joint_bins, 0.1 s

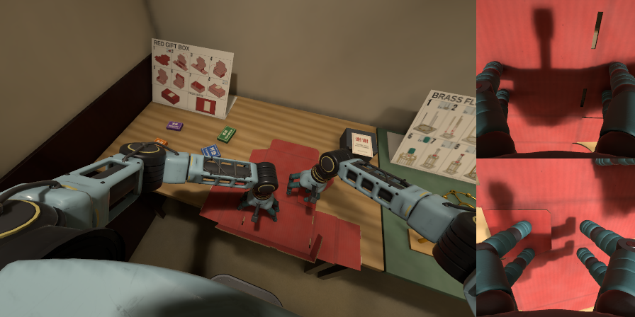R joints 62 20 -94 62 83 -57 -51, 510 -71 797, -1 23 -97, -3 97 23, 52, tips 19 -34 131, 19 34 131, -19 34 131, -19 -34 131. L joints 51 21 -90 83 54 -73 -20, 404 51 775, 0 0 -100, -3 100 0, 112, tips 19 67 132, 19 -66 131, -19 -67 131, -19 67 131. Torso joints 783. Base. Head 20 54. Camera 119 24 1473, 55 20 -81, 34 -94 0

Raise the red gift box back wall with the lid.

128 128 128 128 128 128 128 119 128 128 128 128 128 128 128 128 128 128 128 128 128 128 128 128 128 128 128 255 128 128 128 128 128 128 128 128 128 128 128 128 128 128 128 128 128 128
